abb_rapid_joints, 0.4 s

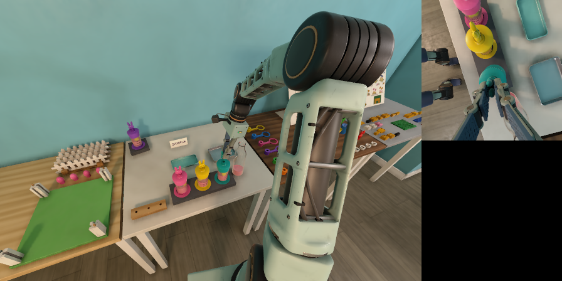R joints 24 28 20 103 3 54 -107, 502 -21 208, -2 20 -98, 99 15 0, 12. Torso joints 376. Base. Camera 3 122 740, 74 -12 -66, -16 -99 0
MoveAbsJ [24.4,27.9,19.5,102.5,2.7,53.8,-106.9], vmax, fine, tool0;
g_MoveTo 11.7;
Set_torso [376.2];
Set_base [0.0,0.0,0.0];

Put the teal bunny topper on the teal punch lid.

MoveAbsJ [24.2,29.7,19.2,103.3,2.3,51.4,-107.0], vmax, fine, tool0;
g_MoveTo 0.0;
Set_base [0.0,0.2,0.0];
